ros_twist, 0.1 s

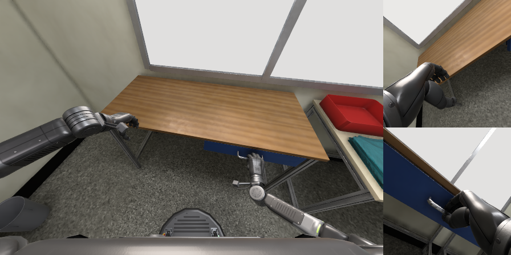R 427 -336 758, 72 -17 -67, 66 -14 74, 0, tips 15 41 123, 21 53 125, 4 53 124, -12 58 121, -28 56 109. L 439 272 993, 8 -2 -100, -97 21 -8, 56, tips 15 -11 125, 21 -82 125, 4 -83 126, -13 -83 121, -27 -85 109. Base. Head 0 49. Camera 70 1 1446, 66 0 -75, 0 -100 0

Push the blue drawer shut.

right_twist: {linear: {x: 0.013, y: -0.003, z: 0.009}, angular: {x: 0.00, y: 0.00, z: 0.00}}
right_gripper: {position: 0.000}
right_thumb: {thumb_x: 0.000, thumb_y: 0.000, thumb_z: 0.000}
right_index: {index_x: 0.000, index_y: 0.000, index_z: 0.000}
right_middle: {middle_x: 0.000, middle_y: 0.000, middle_z: 0.000}
right_ring: {ring_x: 0.000, ring_y: 0.000, ring_z: 0.000}
right_little: {little_x: 0.000, little_y: 0.000, little_z: 0.000}
left_twist: {linear: {x: -0.005, y: 0.002, z: 0.001}, angular: {x: 0.00, y: 0.00, z: 0.00}}
left_gripper: {position: 0.056}
left_thumb: {thumb_x: 0.000, thumb_y: 0.000, thumb_z: 0.000}
left_index: {index_x: 0.000, index_y: 0.000, index_z: 0.000}
left_middle: {middle_x: 0.000, middle_y: 0.000, middle_z: 0.000}
left_ring: {ring_x: 0.000, ring_y: 0.000, ring_z: 0.000}
left_little: {little_x: 0.000, little_y: 0.000, little_z: 0.000}
cmd_vel: {linear: {x: 0.000, y: 0.000}, angular: {z: 0.00}}
head: {pan: 0.00, tilt: 0.00}
